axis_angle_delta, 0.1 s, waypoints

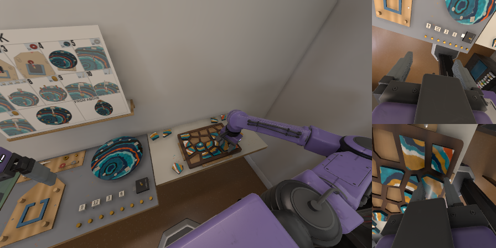R 373 -397 51, 0 0 -100, -96 -30 0, 44. L 373 276 312, 0 0 -100, 0 -100 0, 94. Base. Camera 122 -35 632, 62 -30 -72, -43 -90 0

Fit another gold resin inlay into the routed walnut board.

right position: 0.0 0.0 -1.2; rotation: -0.11 0.02 0.99 0.3; gripper: 3.5
left position: 0.0 0.0 0.0
base: 0.0 0.0 0.0
